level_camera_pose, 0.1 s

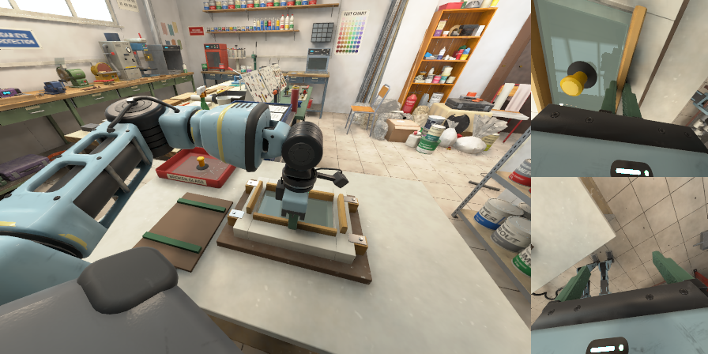R 462 226 -37, 0 100 0, 82 0 -57, 110. L 69 349 294, 1 100 1, -26 1 -97, 12. Base. Camera 423, 0 59 81, 100 0 0
R615557241500600500582500443110 L517587323501600501474501403012 B500500500

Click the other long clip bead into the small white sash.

R616557241 L517590323501600500474500403000
